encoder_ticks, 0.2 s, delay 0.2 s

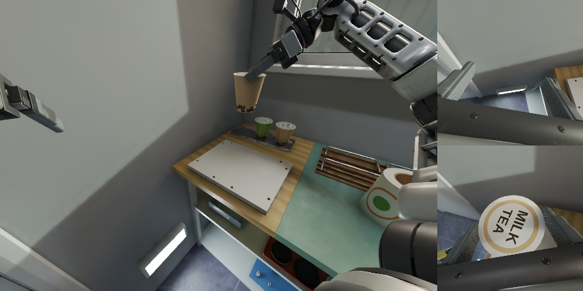R joints 132 73 -100 84 -52 79 -32, 477 -345 1158, 50 59 -63, 76 -64 0, 92. L joints 120 41 -79 124 -101 100 83, 426 135 1113, 73 5 -68, 6 -100 0, 100. Torso joints 312. Base. Head -29 32. Camera 119 -43 1207, 74 -41 -53, -48 -87 0
3554,2877,915,2999,1458,2947,1686,92,3418,2519,1148,3461,899,3181,2997,100,312,0,0,2048,1718,2412

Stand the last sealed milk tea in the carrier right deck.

3555,2878,916,3001,1457,2948,1688,89,3418,2519,1149,3463,899,3180,2998,100,312,-33,4,1897,1720,2412
